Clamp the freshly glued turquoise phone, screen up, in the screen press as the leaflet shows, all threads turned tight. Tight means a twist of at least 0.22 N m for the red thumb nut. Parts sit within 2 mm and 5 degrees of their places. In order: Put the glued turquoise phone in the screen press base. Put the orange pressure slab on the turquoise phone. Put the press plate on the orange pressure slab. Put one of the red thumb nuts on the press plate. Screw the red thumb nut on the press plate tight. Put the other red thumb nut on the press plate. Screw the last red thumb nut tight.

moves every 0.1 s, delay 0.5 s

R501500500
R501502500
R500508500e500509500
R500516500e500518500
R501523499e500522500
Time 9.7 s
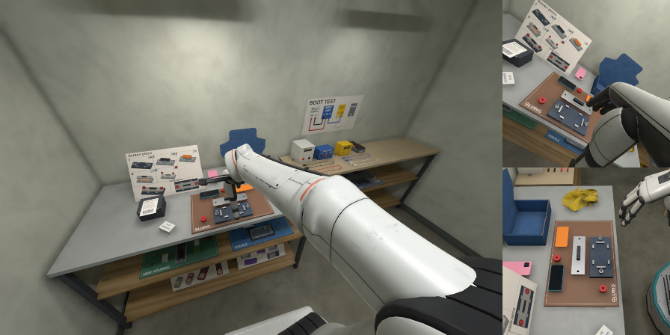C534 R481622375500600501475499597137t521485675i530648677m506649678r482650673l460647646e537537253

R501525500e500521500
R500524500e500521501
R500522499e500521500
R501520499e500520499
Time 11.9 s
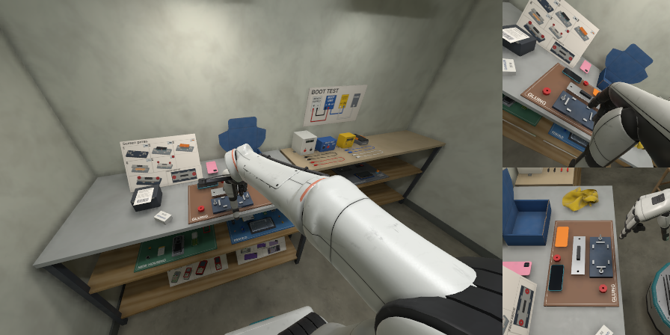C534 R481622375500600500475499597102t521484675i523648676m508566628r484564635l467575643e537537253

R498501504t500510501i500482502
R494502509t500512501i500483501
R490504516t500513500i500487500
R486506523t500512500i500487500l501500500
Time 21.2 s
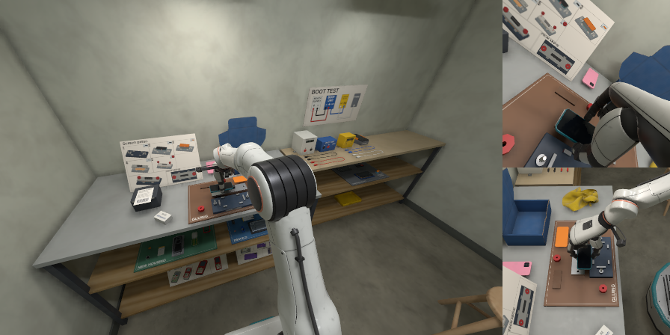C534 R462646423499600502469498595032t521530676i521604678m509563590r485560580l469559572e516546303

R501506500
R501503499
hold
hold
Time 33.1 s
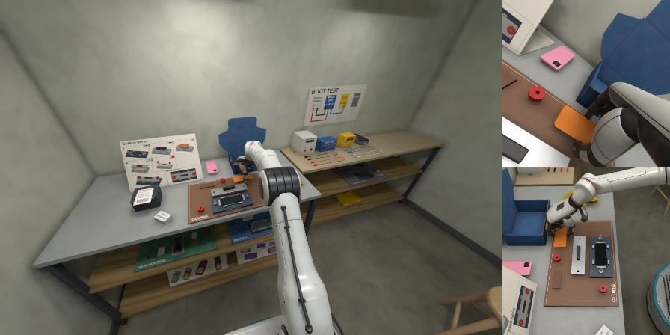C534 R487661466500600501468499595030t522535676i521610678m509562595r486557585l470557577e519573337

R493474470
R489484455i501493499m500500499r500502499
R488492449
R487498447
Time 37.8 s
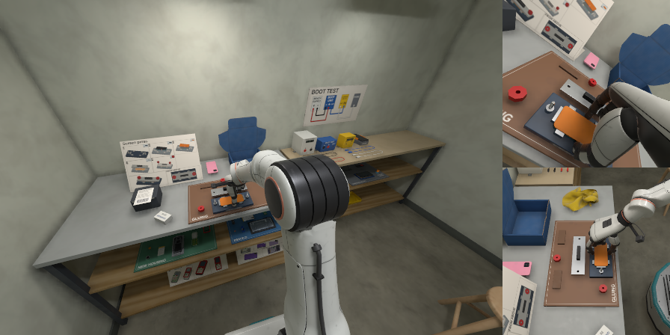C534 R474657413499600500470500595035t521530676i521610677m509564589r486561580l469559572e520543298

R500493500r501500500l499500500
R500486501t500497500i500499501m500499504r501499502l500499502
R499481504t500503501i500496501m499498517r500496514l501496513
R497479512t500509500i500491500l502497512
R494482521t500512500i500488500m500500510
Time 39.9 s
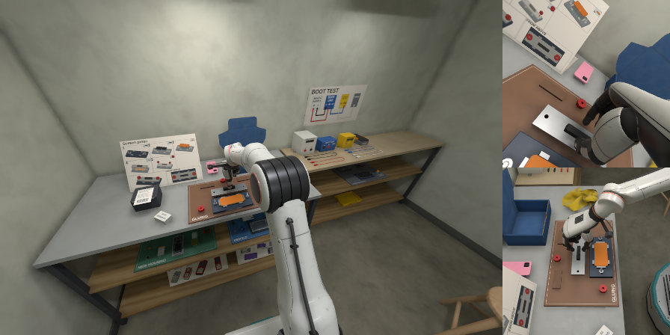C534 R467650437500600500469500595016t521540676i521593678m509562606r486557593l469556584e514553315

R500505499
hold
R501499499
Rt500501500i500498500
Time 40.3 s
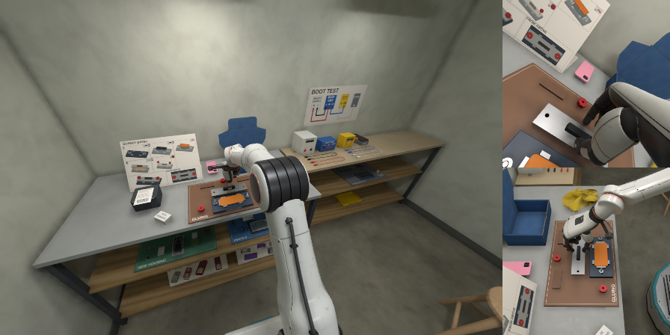C534 R467654437500600500469500595017t521540676i521593678m509562606r486557594l469556584e514554316

Rt500503500i500496500
hold
Rt500503500i500496500
Rt500503500i500496500
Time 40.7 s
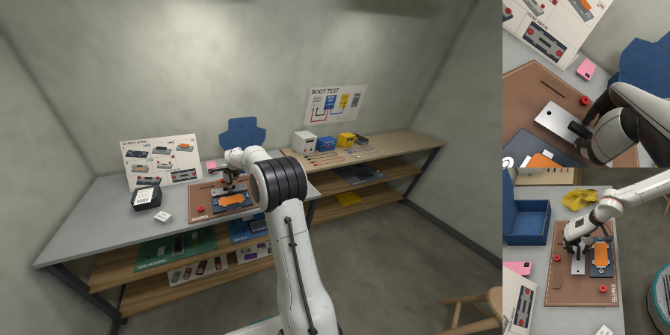C534 R467656437500600500469500595017t521540676i521593678m509562606r486557594l469556584e514554317

Ri501496500
Rt500503500i501496500
Ri501496500
Rt500503500i500496500
Rt500503500i500496500
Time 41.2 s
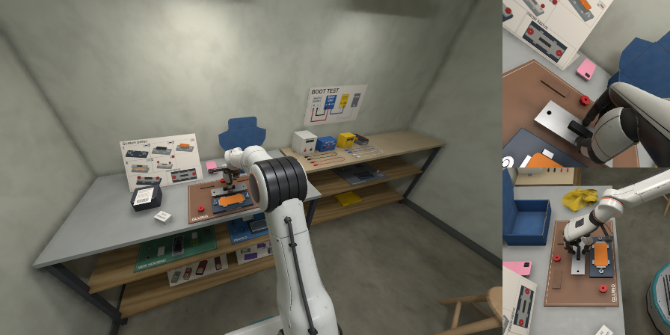C534 R467656437500600500469500595012t521543676i522589678m509562606r486557594l469556584e514554317

Ri500501500
Rt500503501i500501500
Rt500506498i501491497m500500498r500500499l501500499
Rt501513495i502482494m500499495r500500496l501500496
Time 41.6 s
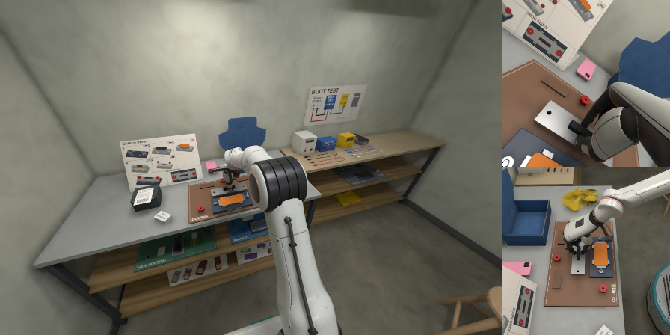C534 R467656437500600500469500595006t522546676i523584678m509562606r486557594l469556584e514554317

R501498500t502520492i504476491
R501494500t502520493i504478492m500500495r500500496l501501496
R501489499m500500495r500500496l501501496
R500479499m500500495r500501496
R501471497i503480492m500500496r500501496l500501497
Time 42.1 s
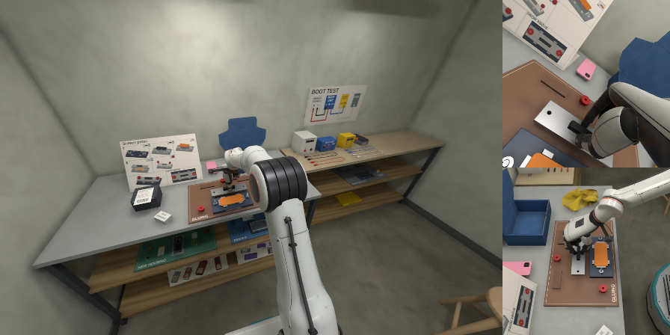C534 R467656437500600500469500595002t522549676i522582678m509562604r486557593l470556584e514554317

R504467487m500500496r500501496l500501497
R507469474m500500496r500501496l500501497
R510480463m500500496r499501497l500501497
R511493458
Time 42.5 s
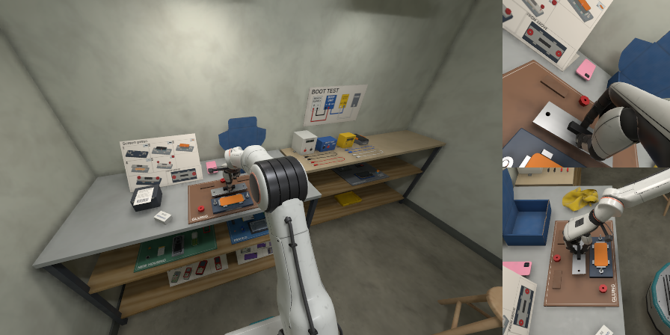C534 R467655437500600500469500595000t522549676i523580678m509561598r486557588l470557579e514554316

R510500461m500502498r499502498l500501498
R508501470
R506503481
R503505489
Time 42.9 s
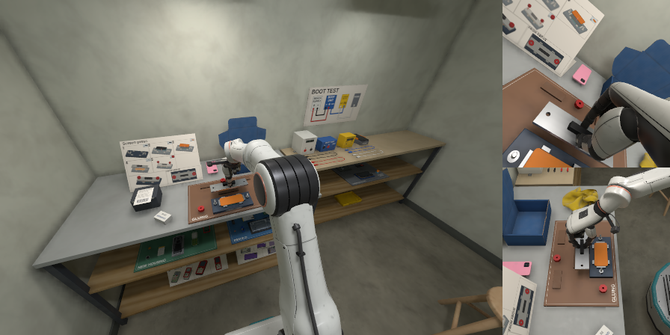C534 R469641430499600501469499595001t521549676i523580678m510562592r486558582l470558574e518546304

R501504496
hold
hold
hold
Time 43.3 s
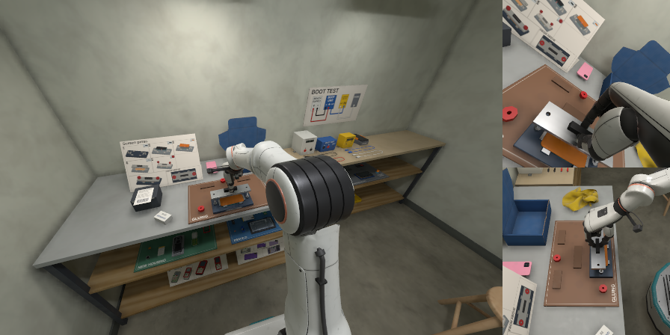C534 R473642415499600501470499595002t521549676i523580678m510564590r485560580l469559572e521541294

hold
R501499499500501500500
R500500499500502500500
R500501499500502500500
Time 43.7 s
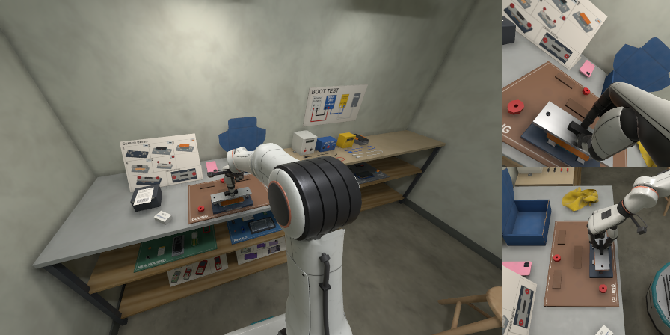C534 R473643414500600500469500595002t521549676i523580678m510564590r485560580l469559572e521541294

R501502499
R501502499
R501501500501500500500
R501501500
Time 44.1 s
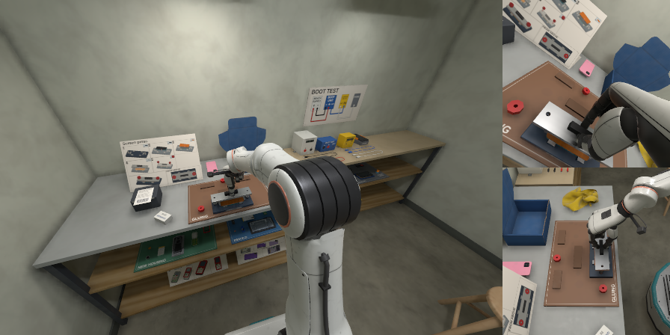C534 R473644414500600500471500596002t521549676i523580678m510564590r485560580l469559572e521541294

R501502499
R500503499
R500502499
R501502499
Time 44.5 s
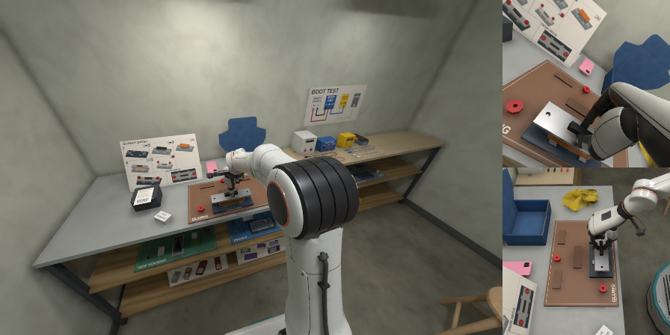C534 R473645414500600501472499596002t521549676i523580678m510564590r485560580l469559572e521541294

R501502499
R501503499
R501503499
R501501500
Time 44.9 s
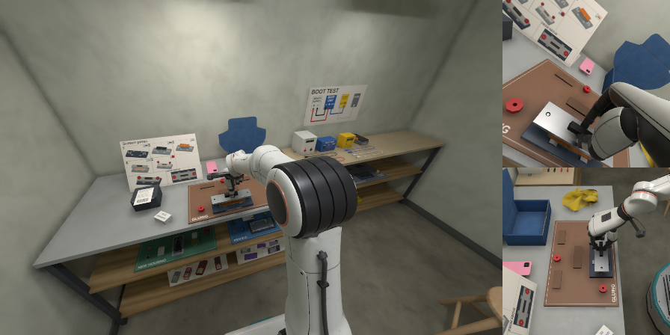C534 R473647414500600501472499596002t521549676i523580678m510564590r485560580l469559572e521541294

R501500500
hold
R500499499t503521493i503481493m500500499r500502499
hold
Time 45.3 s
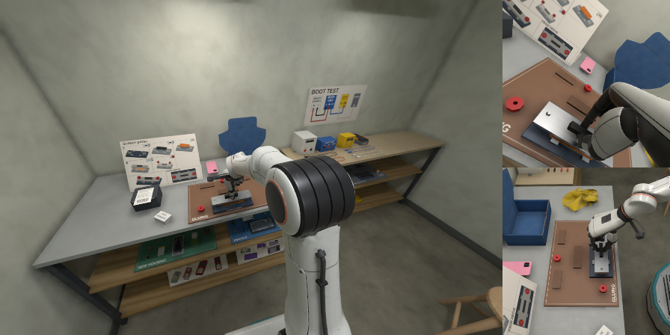C534 R473649414500600501472499596002t521549676i523580678m510564590r485560580l469559572e520542295

R500499498
R501499498
R502499499
R502500500
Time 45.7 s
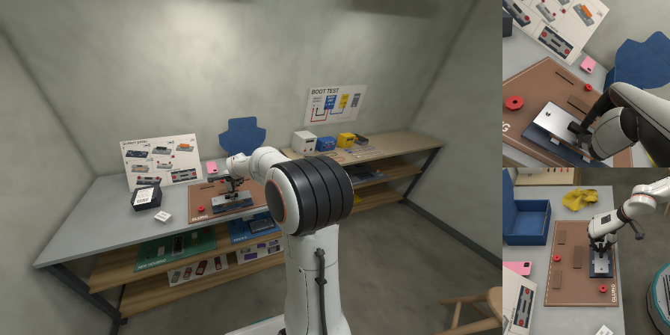C534 R473650414500600501472499596002t521549676i523580678m510564590r485560580l469559572e520542296

R501501500
R500501499
R500500499
R500500499
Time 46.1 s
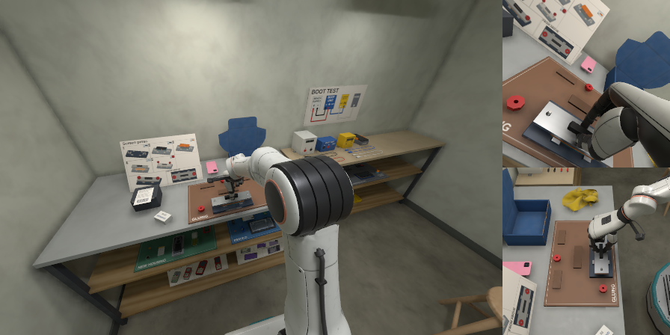C534 R473650414500600501472499596002t522549676i523581678m510564589r486561579l469559572e520542296

hold
hold
R501498499
hold
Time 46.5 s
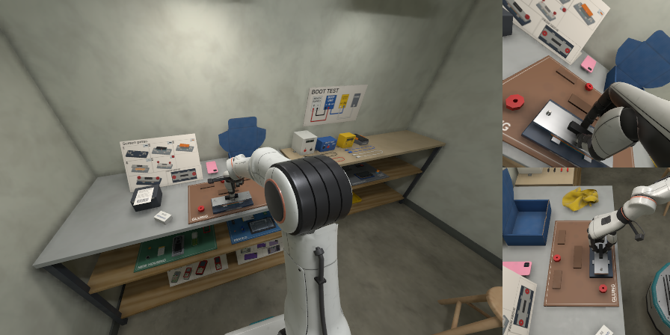C534 R473651414500600501472499596002t522549676i523580678m510564589r486561579l469559572e520542296

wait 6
R501499499t502515495i502486495
Rt501504499i501496499
Rt500499500i500501500
Rt500499500i500501500r501500500l499500500
Rt500498500i500502500
Rt500498500i499502500
Rt500494500i499508500m500500503r499499502l501500502
Rt500493500i499510500m500499507r499498506l502497507
Rt500496500m499499505r500495507l501498504
Ri499503500m499499509r500498508l501498507
R500498499m499501506l500500504
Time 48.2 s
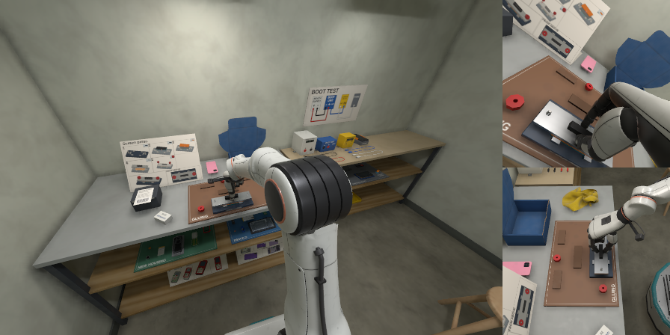C534 R473651414500600501472499596006t522546676i523583678m510564589r487561579l468559572e520542296

R500495499t500500501m500502505r500501505l500500504
R498490499m500500503r500500503l501500502
R491484496500499500500m500500503r500500503l501500502
R481480492500498500500t500497500i500503500r500499502l501500502
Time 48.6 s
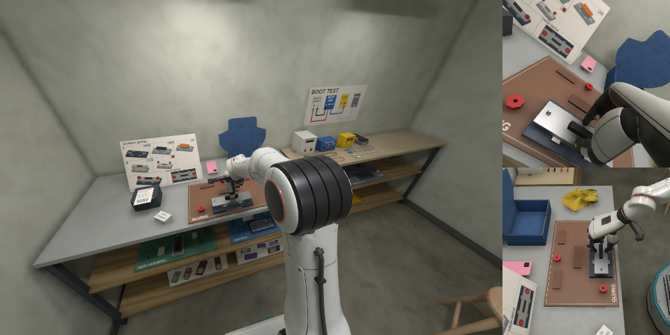C534 R473651414500600501472499596016t521540676i522593678m509563595r486557586l469557577e520542296

R468485488500498500500t500494500i500506500m500500502l500499502
R458492484499497500500m500499502
R454498482499497500500
R453500482500497500500l501500500
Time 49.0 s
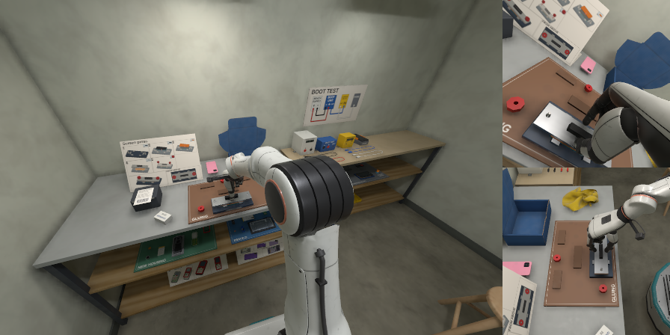C534 R471647413500600501471499596017t521540677i521593678m509563603r486558592l469556583e520541295

R455503483500496500500
R459508484500496501500
R471517488500497501500
R484523493499498501500
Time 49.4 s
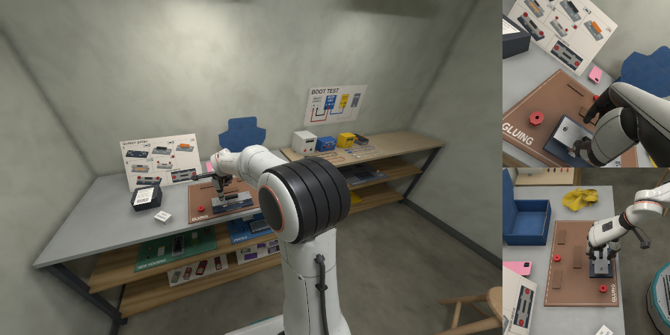C534 R457643408500600500468500595025t521535677i522599678m509562605r486557594l469556584e518541293

R494520497
R500512498500499501500
R502504499
hold
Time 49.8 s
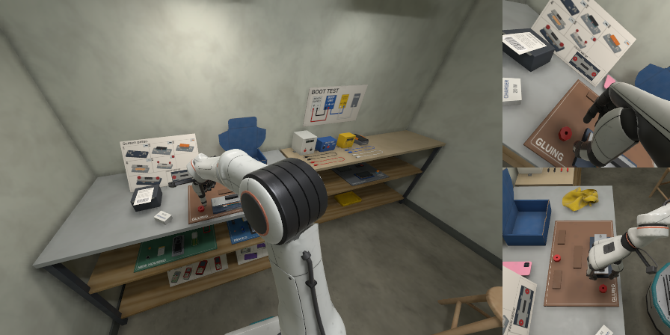C534 R437648401501600500463500593025t521534677i522599678m509562605r486557594l470556584e510543295

R501499500
R501499499
R501499499
R501501499
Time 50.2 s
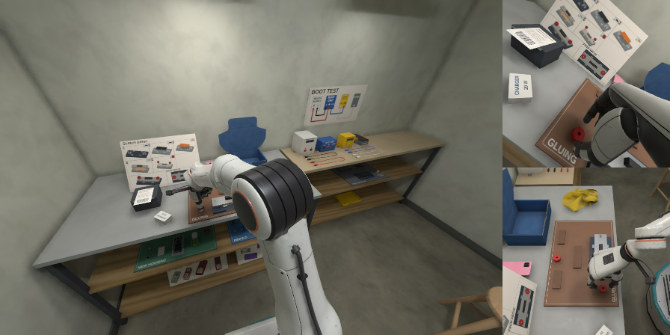C534 R435654400501600500461501592025t521534677i522599678m509562605r486557594l470556584e508545297

R501505499
R501510499
R501512499
R501510499
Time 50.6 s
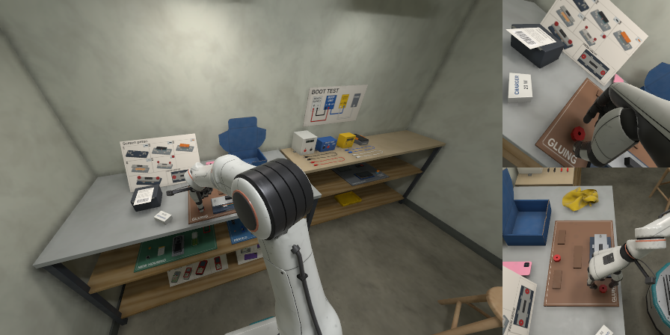C534 R435654400500600500461500592025t521534677i522599678m509562605r486557594l470556584e508545297

R501506499
R501502499
hold
hold
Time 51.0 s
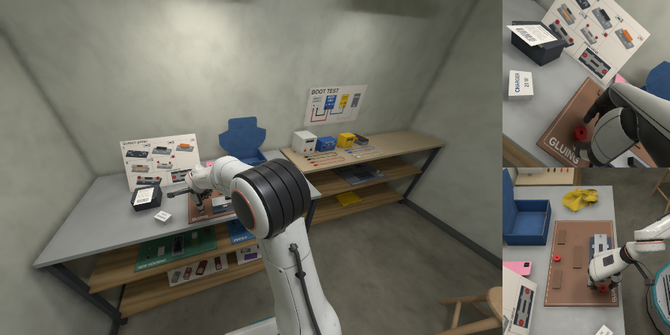C534 R435658400500600500461501592025t521534677i522599678m509562605r486557594l470556584e507546298

Rt500505500i500496500
Rt500507500i500495500
Ri500495500
Rt500506500i500494500
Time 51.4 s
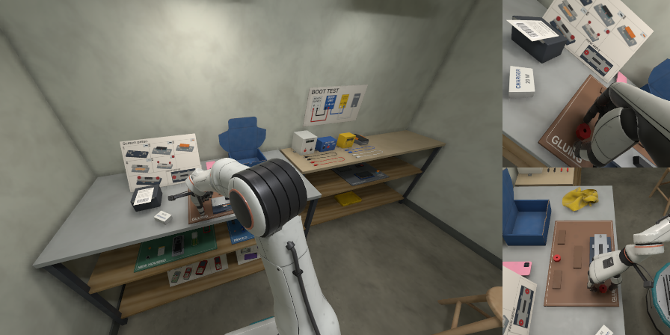C534 R435660400500600500461500592025t521534677i522599678m509562605r486557594l470556584e507546299

Rt500505500i500494500
Rt500501500i500494500
Rt500504499i500496499r500500499
Rt501508497i501493497m500500497r500501497l500500497
Rt501512497i501491497m500499495r500500496l501500496
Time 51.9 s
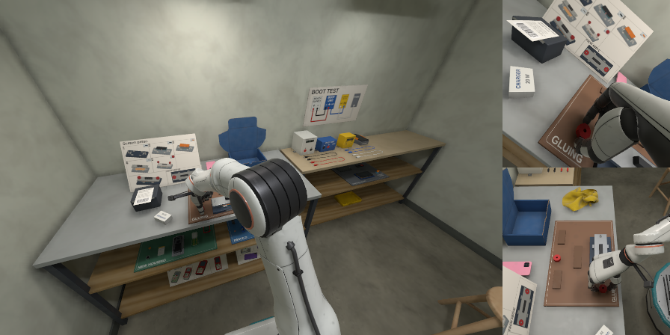C534 R435660400500600500461500592016t521541677i522594678m509562605r486557594l470556584e507546299

Rm500500495r500500496l501501496
R501498499m500500495r500500496l501501496
R501495499i501490497m500500496r500500496l501501497
R501490499500498500500m500500496r499501496l500501497
R501482500500494500500m500500496r499501496l500501497
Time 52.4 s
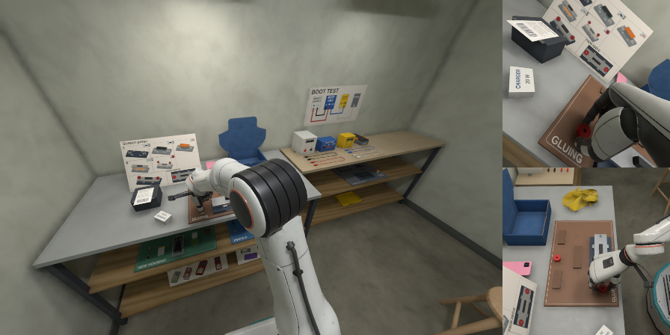C534 R435660400500600500461500592013t521542677i522591678m509562604r486557593l470556583e507546299

R503475500500490500500m500500496r500501496l500501497
R507470502500487501500m500500496r500501496l500501497
R512468504500486501500m500501496l500501497
R521476508499486501500r499502498
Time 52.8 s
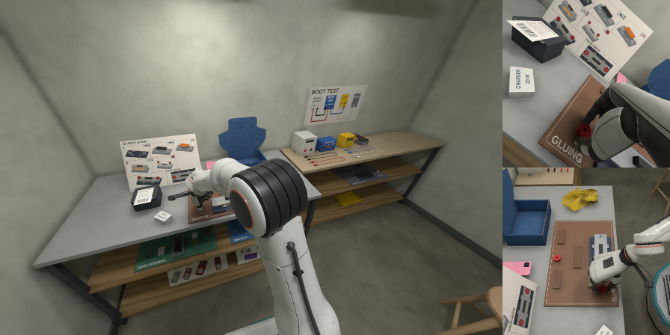C534 R435660400500600500461500592012t522544677i521591678m509562598r486557587l470557578e507546299

R530486511499486501500m500502498
R531496511499486501500
R528499510500486501500t500510497r500502499
R520502507500490500500
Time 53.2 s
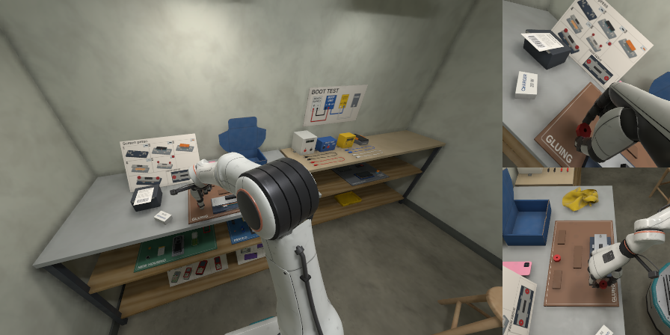C534 R437649400500600500447500585012t522543677i521591678m510562592r486558581l469559574e512543296

R512505504499494500500
R504505501499497500500
R502502500
R501499499
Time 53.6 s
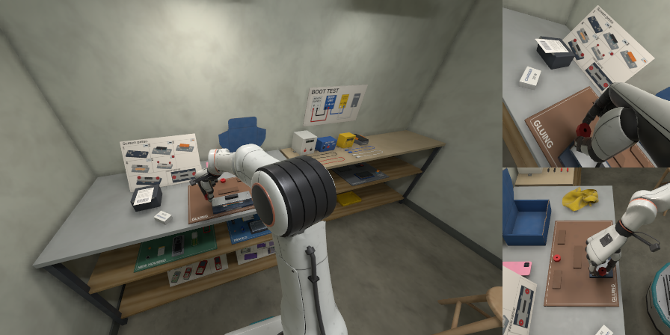C534 R448644405500600500430500571013t521543677i521591678m510564589r486560580l469559572e517543298

hold
hold
R501500499
hold
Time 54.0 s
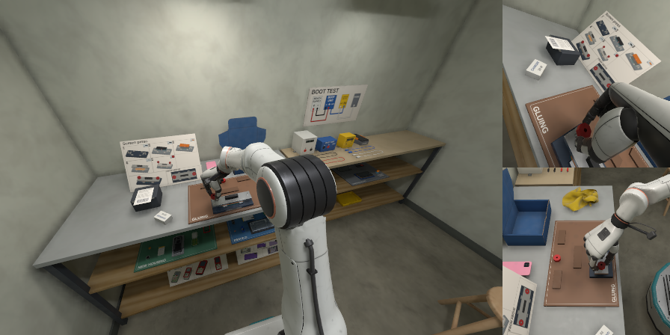C534 R452646407500600500424500565013t521543676i521591678m510564589r486561580l469559572e517544300

R501501498
R501503498
R501504499
R501503499
R501502499
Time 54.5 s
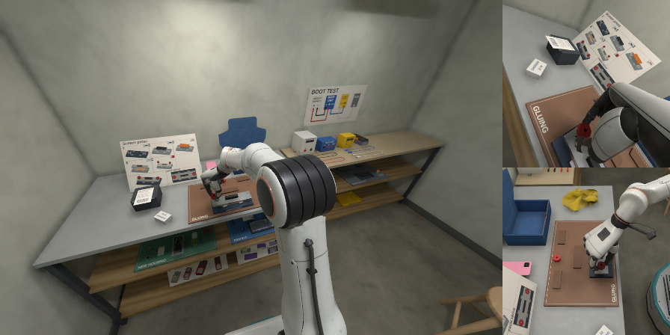C534 R452646407500600500424500565013t521543676i521591678m510564589r486561580l469559572e517544300

R501502499
R501503499
R501503499
R501502499
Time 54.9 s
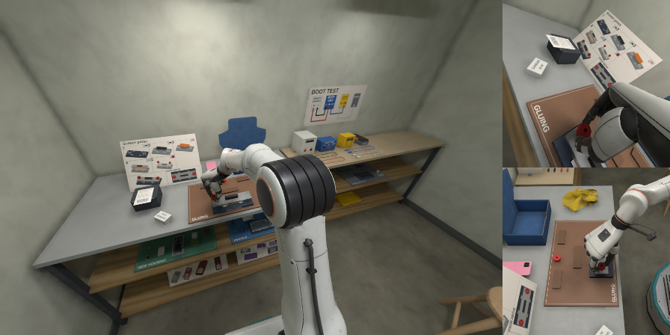C534 R452647406500600500424500565013t521543676i521591678m510564589r486561580l469559572e517544301

R501502499
R501501499
R501499499
hold
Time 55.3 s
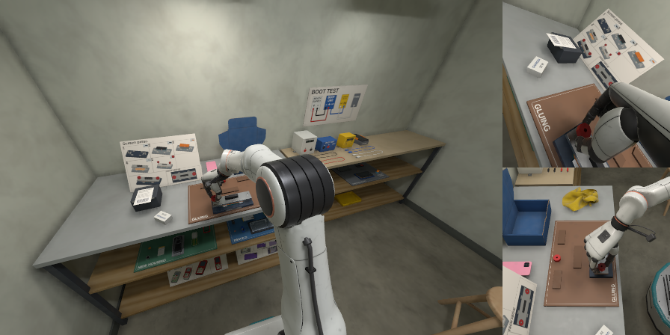C534 R452649406500600500424500565013t521543676i521591678m510564589r486561580l469559572e517545301

hold
hold
hold
hold
Rt501509498i501491498
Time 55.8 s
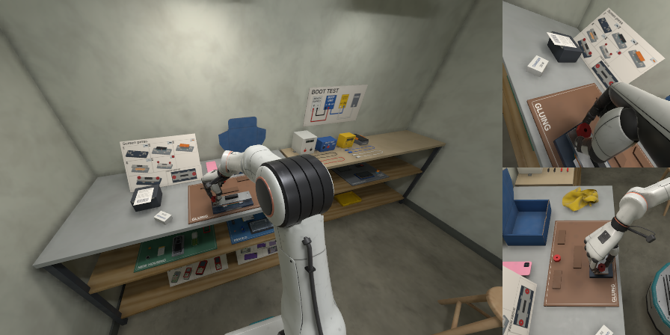C534 R452650406500600500424500565014t521543676i522592678m510564589r486561580l469559572e517545301

Rt501504499i501496499
Rt500499500i500501500
Rt500499500
Rt500498500i500501500
Rt500498500i500502500
Rt500497500i500503500
hold
Rt501497500i500501500m500498507r500497504l501498505
R500498496m499497510r500496506l500498505
R500496491m499498511r500497509l501498508
R504496495
R511498505m500501505r500500506l500500504
R517499509m500500503r500500503l500500502
R521499507i500497500m500501503r500500503l500500502
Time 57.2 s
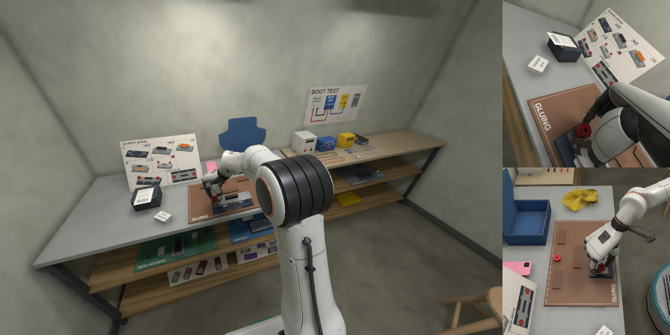C534 R452650406500600500424500565020t521538676i521596678m510563593r486559582l469558575e517544301

R503499513i500495499
R476499525i500494499l501499501
R473500517i500498500l501499501
R491500495
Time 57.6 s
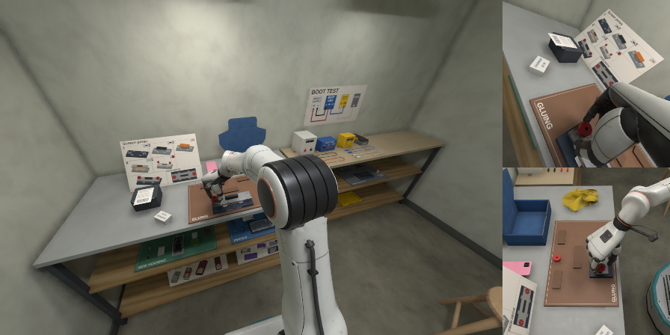C534 R454649406500600500424500565022t521537676i521599678m509561602r486557590l469556581e518544300

R497498481i500501500
R491499479t505503500
R482499486t508504500
R479499495t509508500
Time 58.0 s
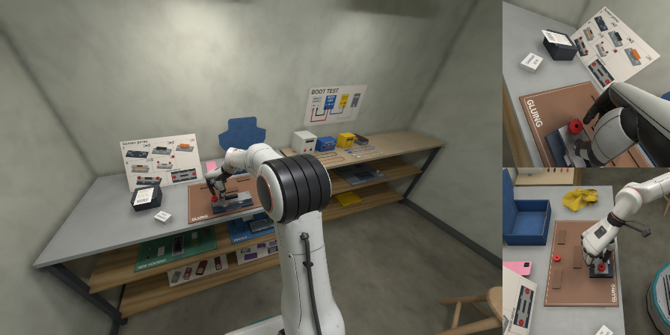C534 R451649414500600499424501565023t520535677i522595678m509562605r486557593l470556584e515548307

R497499486t507513499
R527499470t503514498
R530498476t499505499
R511498501t497498500
